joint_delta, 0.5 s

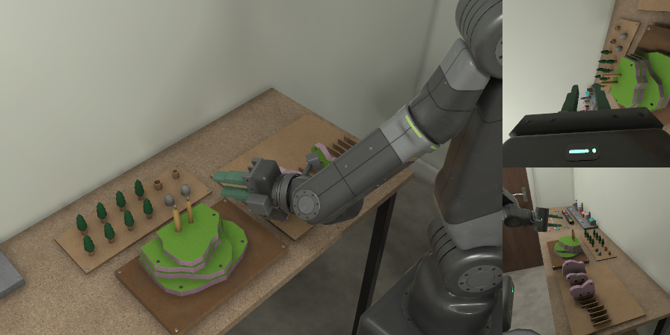R joints -49 15 123 52 -39 48, 445 209 216, 91 28 -31, -25 -22 -94, 28. Torso joints 467. Base. Camera -143 697 972, 53 -50 -68, -69 -72 -1

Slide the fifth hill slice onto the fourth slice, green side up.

R671436475338806401500 B500500500
